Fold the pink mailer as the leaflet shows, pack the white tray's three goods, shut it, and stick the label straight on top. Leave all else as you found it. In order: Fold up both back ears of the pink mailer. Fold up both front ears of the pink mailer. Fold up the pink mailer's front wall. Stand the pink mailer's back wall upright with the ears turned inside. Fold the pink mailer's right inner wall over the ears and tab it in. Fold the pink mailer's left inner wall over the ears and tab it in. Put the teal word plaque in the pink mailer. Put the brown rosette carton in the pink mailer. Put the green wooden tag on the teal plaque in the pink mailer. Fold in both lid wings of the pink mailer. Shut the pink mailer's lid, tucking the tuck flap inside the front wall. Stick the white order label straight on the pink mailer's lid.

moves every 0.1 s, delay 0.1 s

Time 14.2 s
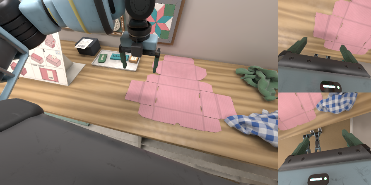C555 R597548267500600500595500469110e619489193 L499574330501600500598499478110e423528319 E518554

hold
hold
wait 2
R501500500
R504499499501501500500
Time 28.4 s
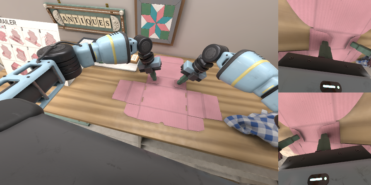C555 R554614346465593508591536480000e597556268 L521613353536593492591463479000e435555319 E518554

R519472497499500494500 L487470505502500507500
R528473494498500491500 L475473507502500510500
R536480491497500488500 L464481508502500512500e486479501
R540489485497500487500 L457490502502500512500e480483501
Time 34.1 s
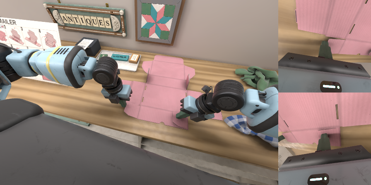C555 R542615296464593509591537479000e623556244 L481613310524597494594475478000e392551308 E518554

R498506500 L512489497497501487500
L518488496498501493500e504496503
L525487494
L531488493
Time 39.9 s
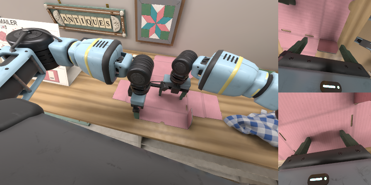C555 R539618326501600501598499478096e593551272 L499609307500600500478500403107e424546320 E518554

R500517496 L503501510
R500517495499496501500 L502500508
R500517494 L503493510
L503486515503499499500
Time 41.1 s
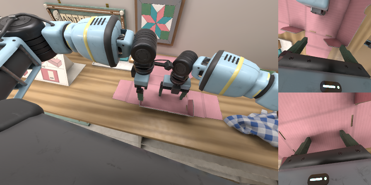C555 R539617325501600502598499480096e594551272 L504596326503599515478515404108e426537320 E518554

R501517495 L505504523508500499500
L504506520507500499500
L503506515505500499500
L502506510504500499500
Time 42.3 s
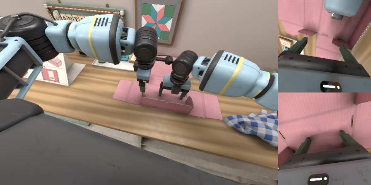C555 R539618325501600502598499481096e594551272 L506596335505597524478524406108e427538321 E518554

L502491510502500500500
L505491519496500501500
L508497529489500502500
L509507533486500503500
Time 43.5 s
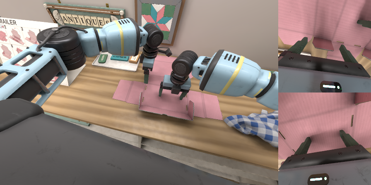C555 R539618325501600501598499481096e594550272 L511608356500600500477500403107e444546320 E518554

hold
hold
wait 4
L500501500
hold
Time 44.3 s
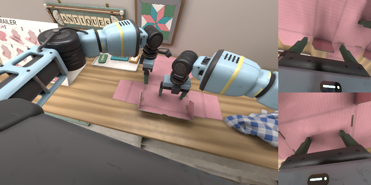C555 R539618325501600501598499481096e594550272 L511609356500600500477500403107e444546320 E518554

hold
R501517497499501501500 L500501493
R501517498499503501500 L500501486500499500500
R501517500498505501500 L499501488
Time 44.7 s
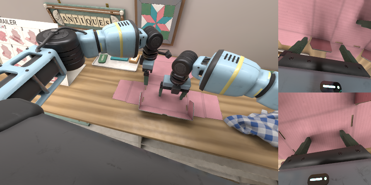C555 R539618325501600502598499480096e594550272 L511609352500600500478500402107e442546321 E518554

R502517501498505501500 L499500493
R502517501 L499495492498500501500
R502517501500504501500 L499488488496500501500
L498485483494500501500
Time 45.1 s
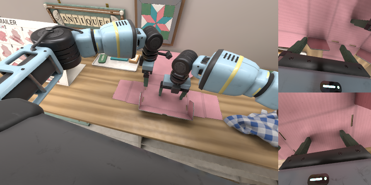C555 R539618325501600500598499479096e593550272 L510605350500600501479501402109e439545321 E518554

L497485480492500502500
L496487477490501503500
L495490476489501503500
L495494475489500503500e497497500
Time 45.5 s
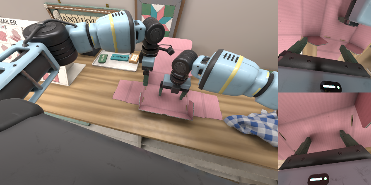C555 R539618325501600500598499478096e593550272 L509597342498600492478492403108e438542321 E518554

L495497475489500503500e497498500
L496500476489500503500
L496503477489500502500
L496505480490500502500
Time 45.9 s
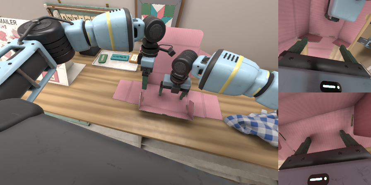C555 R539617325501600500598499478096e593550272 L507595332495598480479480404108e436541321 E518554

L496506483491500502500
L497506487492500502500
L498505491494500501500
L499505493495500501500
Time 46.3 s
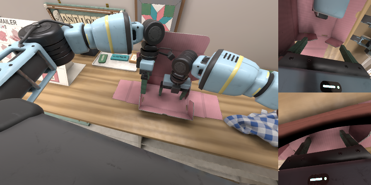C555 R539617325501600500598499478096e593550272 L506595326494596473480473406108e435543321 E518554

L499507493497501501500
L497513494503505499500
L496518495508508498491
L497517498505507499500
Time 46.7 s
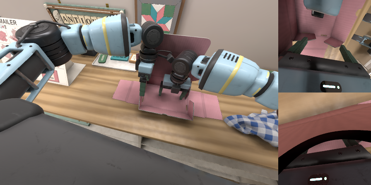C555 R539617325501600500598499478096e593550272 L505597325495598483474482405100e432543321 E518554

L500513501499504500482
L501513505496502501500e505503500
L502514509497502501478
L502515512500503500500
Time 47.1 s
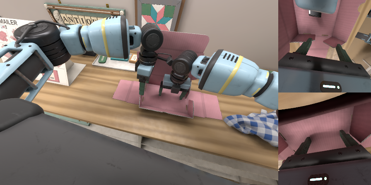C555 R539618326501600500598499478096e593550273 L505598327494598482470481407067e433543321 E518554

L502515511503504499484
L502516512507504498500
L502515510509504497494
L501515509509504497500
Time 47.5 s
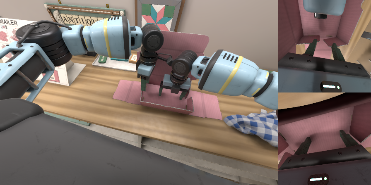C554 R539618326501600500598499478096e593550273 L506600330496599491464490407043e433543322 E518554

L500514507508504497495
L500515505505504498500
L500513504503504499500
L500513503501503499500
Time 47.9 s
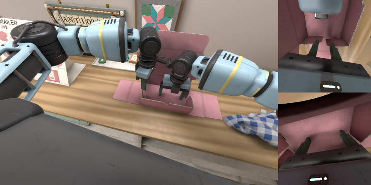C554 R539618326501600501598499478096e593550273 L506600331500600500459500409036e431542321 E518554

L499513503
hold
hold
R501507501 L499516502
R501496501 L499519501
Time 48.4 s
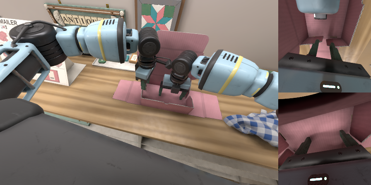C554 R539618326501600500598499478096e593550273 L506600331501600501458501409036e430543321 E518554

R501478501500502501500 L498519501
R502460501500500501460
R507453500500499501460
R515453498500499500460e513472493
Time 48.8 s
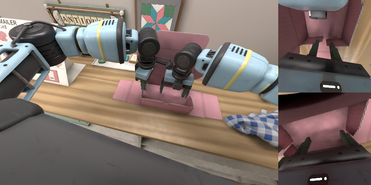C555 R540606325500600500597500478087e596544271 L506601331501600501458501409035e429543321 E518554

R531466494500499500460
R546483490499500500460
R554495487499500500460
R555498487500500500460e535499470
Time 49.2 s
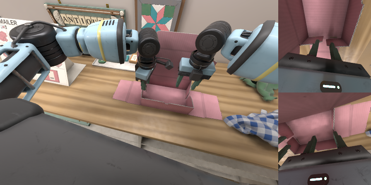C555 R555593321500600500598500478048e609538262 L506601331501600501458501409035e429543321 E518554

R555501487500500500460e532498469
R555503488e529500468
R553511489e525504469
R551521489
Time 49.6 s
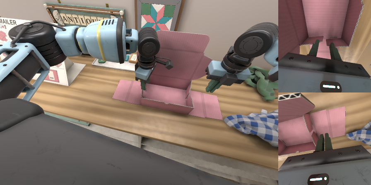C555 R579593315500600501598500478000e622538248 L506600331501600501457501410035e429542321 E518554

R547530491
R543536493
R531539495
R520539498
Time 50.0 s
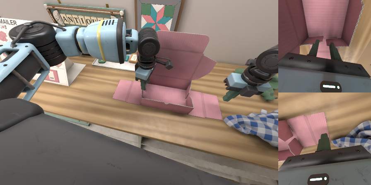C555 R598606310500600500598500478000e628545239 L506601331501600501457501410035e429543321 E518554

R509531500
R503522501e499504502
R500512502e499501502
R500506503
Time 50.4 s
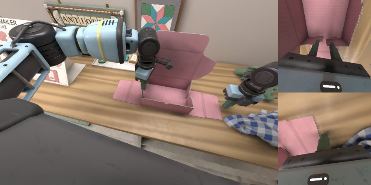C555 R602617309500600500598500479000e628548238 L506600331501600501457501410035e429543321 E518554

R500504502
hold
hold
R500503502
R500505502
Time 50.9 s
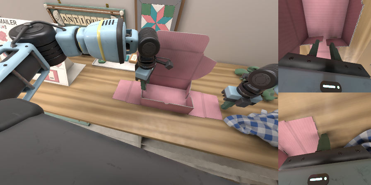C555 R602618310500600501598500479000e628549239 L506601331501600501457502410035e429543321 E518554

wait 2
R493504502499501500500
R487502502
R487502502
R495501502
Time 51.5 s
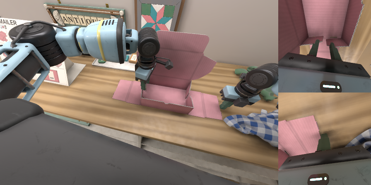C555 R599618310501600500597499478000e627549240 L506600331501600501457501410035e429543321 E518554

R495500502
R494499503500500502500
R494496503501500507500
R494493503503499513500
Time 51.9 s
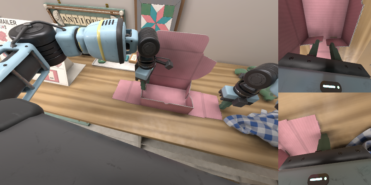C555 R599618310500600500597500477000e627549239 L506600331501600501457501410035e429543321 E518554

R493492503504499517500
R492491504504500518500
R490490504504500519500
R489488505504499519500
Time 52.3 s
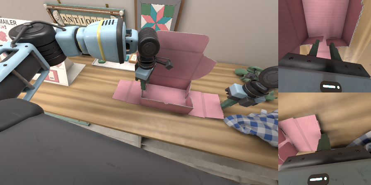C555 R598614310478597505595523478000e630551233 L506600331501600501457501410035e429543321 E518554

R486489506504499515500
R484490506503500510500
R480492507501500506500e499497503
R479495507
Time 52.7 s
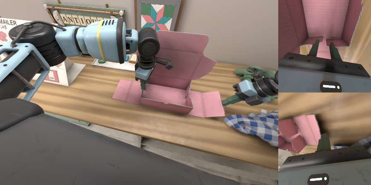C555 R594609311460591509589541479000e631551231 L506600331501600501457501410035e429543321 E518554

R479493507500500499500
R480491506499500496510
R480485506498500493500
R482479506497500491520
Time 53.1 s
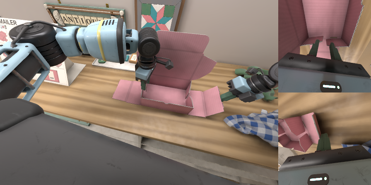C555 R586605312464593508590537479009e629548236 L506600331501600501457502410035e429543321 E518554

R480477507497499489500
R479478507497500487518
R476480507497500486500
R474484508496500487518e479480530
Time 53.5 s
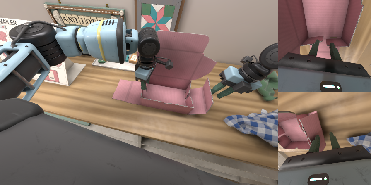C555 R578595314481598505595520478042e624541246 L506600331501600501457502410035e429543321 E518554

R470490508497500489500
R469495509498500490514
R469502509498500492500
R472507509498500495500
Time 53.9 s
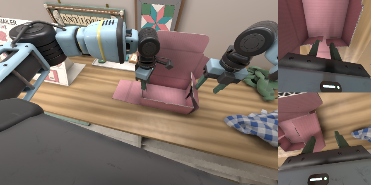C555 R565591317497600501597503478070e613536258 L506600331501600501457502410035e429543321 E518554

R483507506
hold
hold
R492511504
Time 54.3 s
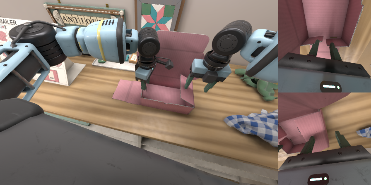C555 R559592319500600500597500477069e610536261 L506600331501600501457502410035e429543321 E518554

R485520505500500500497
R487523505502500499500e494507505
R495522504506500498492e500505500
R499520504509500497500
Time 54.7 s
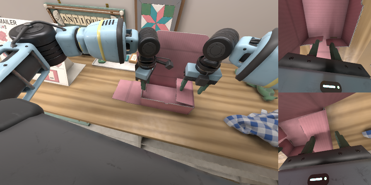C555 R555600320501600503597499478060e608540263 L506601331501600501457502410035e429543321 E518554

R502520504511500496492
R503518504513500494500
R505518504514500493491
R506515504515499492500
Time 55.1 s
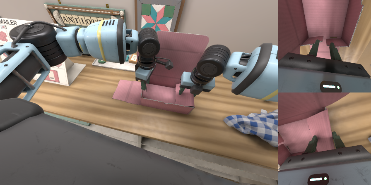C555 R556607321509597521597496477045e611542261 L506601331501600501457501410035e429543321 E518554

R505513503514499492493
R507510503512499492500 L498515501
R505510503510499493490e502501499 L498511501
R505509503508499495465 L498503501
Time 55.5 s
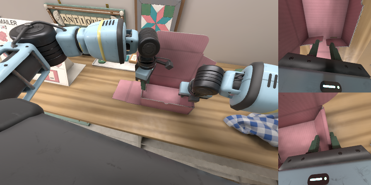C555 R558611321518590540597490478031e612543259 L506601331501600501457501410035e430543321 E518554

R503511501505500496500 L498496501499498501536
R504512501 L498493501499488501500e500492500
R504510500 L499491502500479500500
R507510499 L500493501500484500500
